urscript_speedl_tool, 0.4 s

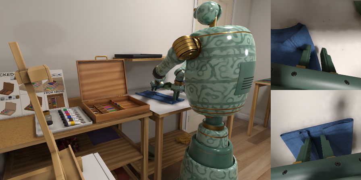R 320 371 1270, -9 99 12, -77 0 -64, 25. L 178 360 1550, -20 71 67, 96 0 28, 25. Base. Camera 397, 0 23 97, 100 0 0

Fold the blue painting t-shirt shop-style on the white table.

speedl(in_tool([-0.012, -0.015, -0.093, 0.00, -0.01, -0.01]), a=5) # right
rq_move(24) # right
speedl(in_tool([0.015, -0.027, -0.109, -0.01, -0.02, 0.01]), a=5) # left
rq_move(21) # left
set_base([0.000, 0.000, 0.000])
